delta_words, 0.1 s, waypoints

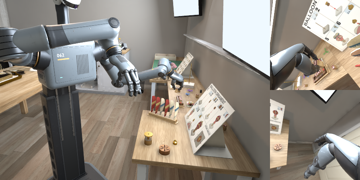R -27 250 718, 0 100 0, 69 0 -72, 96, tips 17 -13 122, 29 106 123, 6 107 125, -18 107 121. L 314 436 1271, 9 92 39, -99 5 12, 5, tips 17 -32 123, 25 -62 125, 6 -45 63, -14 -43 56. Base. Camera 632, 1 34 94, 100 -2 0

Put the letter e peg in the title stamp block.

R right 0 L right 30 down 30 away 90 tipnear 2 ccw 6 tipright 2 close 5t501487496i499513495m500500500r500501501 B499500500
